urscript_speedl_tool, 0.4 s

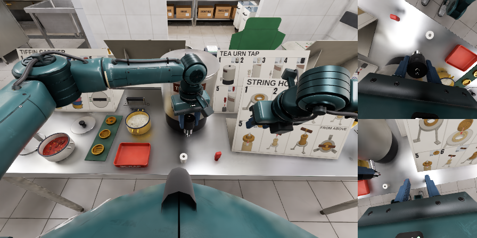R 232 341 285, 0 91 41, 100 0 -1, 38. L 35 408 347, 1 100 -1, -97 0 -24, 41. Base. Head 0 48. Camera 563, 0 74 67, 100 0 0

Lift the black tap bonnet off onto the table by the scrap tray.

speedl(in_tool([0.000, 0.000, 0.000, 0.00, 0.00, 0.00]), a=5) # right
rq_move(166) # right
speedl(in_tool([0.000, 0.000, -0.002, 0.00, 0.01, -0.80]), a=5) # left
rq_move(178) # left
set_base([0.000, 0.000, 0.000])
set_head([0.00, 0.00])
